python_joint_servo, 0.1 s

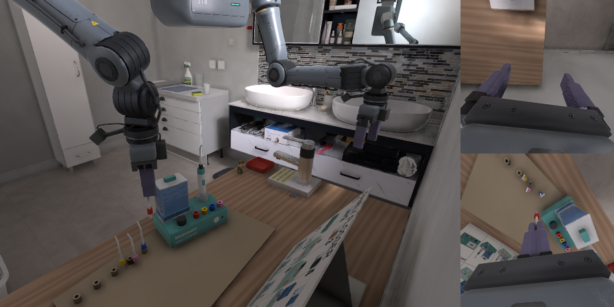R joints 63 74 -102 109 -55 -19 56, 324 -406 1004, 0 -1 -100, -90 43 0, 3. L joints 15 1 1 85 5 -99 -6, 518 266 1013, 0 0 -100, 0 100 0, 94. Torso joints 671. Base. Camera 823 -595 1320, -69 60 -41, 65 76 0
right.servo_j([1.093, 1.283, -1.780, 1.899, -0.968, -0.332, 0.969])
right.gripper.move(0.003)
left.servo_j([0.258, 0.019, 0.011, 1.476, 0.095, -1.734, -0.110])
left.gripper.move(0.094)
torso.move(0.671)
base.move(0.000, 0.000, 0.000)

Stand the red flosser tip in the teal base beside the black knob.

right.servo_j([1.071, 1.249, -1.760, 1.913, -0.984, -0.355, 1.179])
right.gripper.move(0.000)
